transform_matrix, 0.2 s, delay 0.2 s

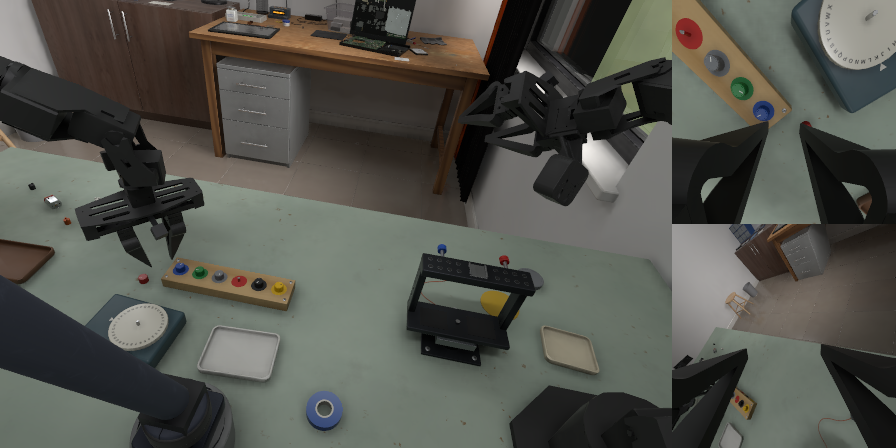R 388 -285 253, 53 64 -55, 41 -77 -49, 66. L 215 147 56, 5 2 -100, -72 70 -2, 28. Camera -152 -152 467, 78 8 -62, 17 -98 9
right matrix: 0.740 0.412 0.532 0.388 -0.036 -0.765 0.643 -0.285 0.672 -0.495 -0.551 0.253; gripper: 0.066
left matrix: -0.695 -0.717 0.047 0.215 -0.718 0.696 0.019 0.147 -0.046 -0.020 -0.999 0.056; gripper: 0.028

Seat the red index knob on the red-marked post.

right matrix: 0.741 0.411 0.531 0.387 -0.036 -0.765 0.643 -0.285 0.671 -0.495 -0.552 0.253
left matrix: -0.662 -0.749 0.009 0.209 -0.749 0.662 -0.016 0.177 0.006 -0.017 -1.000 0.048
